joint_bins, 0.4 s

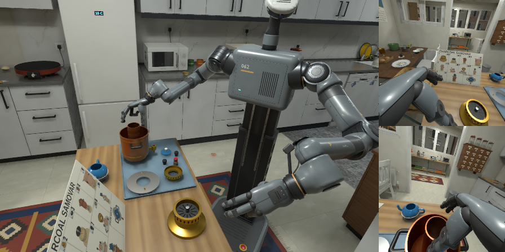R joints -45 43 17 128 11 -51 88, 387 -519 231, 40 11 -91, 45 -89 10, 89, tips 16 -6 123, 28 99 125, 6 99 125, -13 41 66. L joints 37 50 -28 91 89 -57 18, 652 161 297, -22 -60 -77, -94 35 0, 96, tips 17 13 122, 29 -106 123, 6 -107 125, -13 -41 67. Torso joints 817. Base. Camera 1148 270 781, -76 -45 -47, -53 85 5

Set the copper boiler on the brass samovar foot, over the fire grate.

136 118 112 113 110 142 130 236 128 128 128 128 128 128 128 128 128 128 128 128 128 128 128 129 128 128 128 255 128 128 128 128 128 128 128 128 128 128 128 128 128 128 128 128
